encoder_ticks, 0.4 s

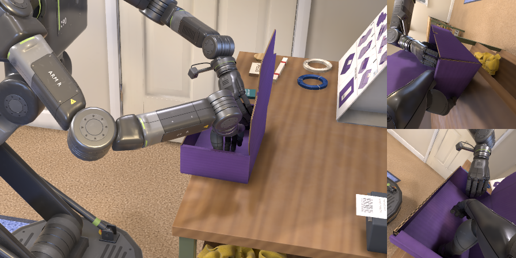R joints 50 24 -53 76 80 -71 -59, 499 -61 777, 1 1 -100, -3 100 1, 80, tips 14 -2 124, 21 94 126, 3 92 125, -12 95 121, -28 96 107. L joints 42 42 -59 95 68 -37 -67, 532 124 783, 58 -3 -81, 2 100 -3, 4, tips 15 -43 121, 21 -61 123, 4 -62 124, -13 -63 121, -27 -66 109. Torso joints 289. Base. Camera 705 -1428 1662, -17 85 -50, 98 21 2
2612,2317,1446,2908,2954,1235,1379,80,14,-2,124,21,94,126,3,92,125,-12,95,121,-28,96,107,2529,2528,1379,3131,2820,1630,1291,4,15,-43,121,21,-61,123,4,-62,124,-13,-63,121,-27,-66,109,289,0,0,2048

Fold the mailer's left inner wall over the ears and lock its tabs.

2666,2364,1466,3019,2991,1176,1488,95,15,-8,124,21,101,126,4,102,125,-12,102,121,-28,101,104,2527,2532,1379,3133,2825,1639,1281,0,19,-67,108,20,-51,120,4,-56,121,-12,-59,120,-27,-65,109,289,0,0,2048
